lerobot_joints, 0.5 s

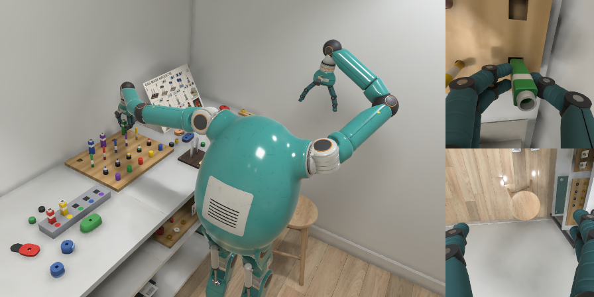R joints 116 51 -52 99 119 -115 -6, 361 -89 1233, 0 0 -100, 0 100 0, 126, tips 0 -75 146, 12 74 147, -12 74 147. L joints -7 74 32 46 -116 82 40, 158 849 850, 0 16 -99, -4 99 16, 19, tips 0 19 146, 12 -17 147, -12 -17 147. Torso joints 475. Base. Camera -1104 -435 1896, 74 39 -55, 52 -85 9
{"right_j1.pos": 115.6, "right_j2.pos": 51.4, "right_j3.pos": -51.7, "right_j4.pos": 98.9, "right_j5.pos": 118.9, "right_j6.pos": -115.3, "right_j7.pos": -5.7, "right_grip.pos": 100, "right_thumb_x.pos": 0.0, "right_thumb_y.pos": -74.9, "right_thumb_z.pos": 145.6, "right_index_x.pos": 11.5, "right_index_y.pos": 73.6, "right_index_z.pos": 146.7, "right_middle_x.pos": -11.5, "right_middle_y.pos": 73.6, "right_middle_z.pos": 146.7, "left_j1.pos": -7.4, "left_j2.pos": 73.9, "left_j3.pos": 31.7, "left_j4.pos": 45.9, "left_j5.pos": -115.8, "left_j6.pos": 81.8, "left_j7.pos": 40.0, "left_grip.pos": 15, "left_thumb_x.pos": 0.0, "left_thumb_y.pos": 19.0, "left_thumb_z.pos": 146.3, "left_index_x.pos": 11.5, "left_index_y.pos": -17.0, "left_index_z.pos": 147.3, "left_middle_x.pos": -11.5, "left_middle_y.pos": -17.1, "left_middle_z.pos": 147.4, "t1.pos": 474.6, "forward.pos": 0.0, "left.pos": 0.0, "turn_left.pos": 0.0}

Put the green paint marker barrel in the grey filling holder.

{"right_j1.pos": 115.5, "right_j2.pos": 51.4, "right_j3.pos": -51.7, "right_j4.pos": 98.9, "right_j5.pos": 118.9, "right_j6.pos": -115.3, "right_j7.pos": -5.8, "right_grip.pos": 100, "right_thumb_x.pos": 0.0, "right_thumb_y.pos": -74.9, "right_thumb_z.pos": 145.6, "right_index_x.pos": 11.5, "right_index_y.pos": 73.6, "right_index_z.pos": 146.8, "right_middle_x.pos": -11.5, "right_middle_y.pos": 73.6, "right_middle_z.pos": 146.8, "left_j1.pos": -29.8, "left_j2.pos": 70.8, "left_j3.pos": 53.0, "left_j4.pos": 65.5, "left_j5.pos": -112.3, "left_j6.pos": 90.9, "left_j7.pos": 44.9, "left_grip.pos": 1, "left_thumb_x.pos": 0.0, "left_thumb_y.pos": 6.0, "left_thumb_z.pos": 141.3, "left_index_x.pos": 11.5, "left_index_y.pos": -8.0, "left_index_z.pos": 143.8, "left_middle_x.pos": -11.5, "left_middle_y.pos": -7.1, "left_middle_z.pos": 143.4, "t1.pos": 474.8, "forward.pos": -0.1, "left.pos": 0.0, "turn_left.pos": 0.0}
